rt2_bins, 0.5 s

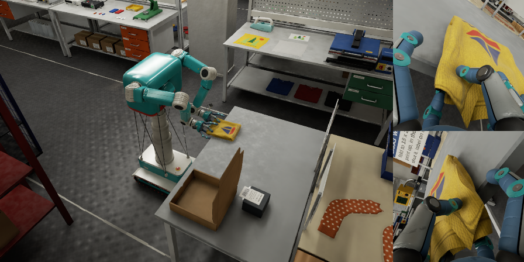R 507 -56 817, 98 4 -17, -18 26 -95, 4, tips 0 -2 120, 52 0 123, 0 15 124, -69 0 123. L 503 64 815, 98 -2 -18, 17 -26 95, 5, tips 0 5 122, 62 0 124, 0 -14 123, -70 0 123. Base. Camera 1166 -1385 2131, -38 65 -66, 87 49 -3

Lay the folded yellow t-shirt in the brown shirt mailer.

0 129 128 133 128 130 128 255 128 128 128 128 128 128 128 128 128 128 128 128 128 128 133 128 128 128 255 128 128 128 122 128 127 128 132 126 128 128 128 128 128 128
